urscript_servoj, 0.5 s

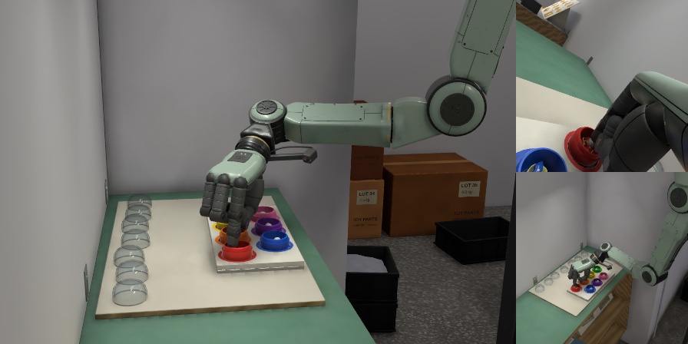R joints 32 7 82 61 -78 -85, 570 -66 55, 28 29 -91, 64 65 41, 0, tips 27 53 96, 23 58 149, 8 53 90, -13 48 80. Torso joints 796. Base. Camera 906 919 464, -35 -90 -27, -93 36 1
servoj([0.5614, 0.1154, 1.4302, 1.0601, -1.3689, -1.4838])
rq_move(255)
set_thumb([0.027, 0.053, 0.096])
set_index([0.023, 0.058, 0.149])
set_middle([0.008, 0.053, 0.090])
set_ring([-0.013, 0.048, 0.080])
set_torso([0.796])
set_base([0.000, 0.000, 0.0000])

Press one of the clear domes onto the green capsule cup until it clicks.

servoj([0.5646, 0.1129, 1.4149, 1.0635, -1.3621, -1.5019])
set_index([0.022, 0.058, 0.149])
set_middle([0.008, 0.052, 0.090])
set_base([0.000, 0.000, -0.0004])
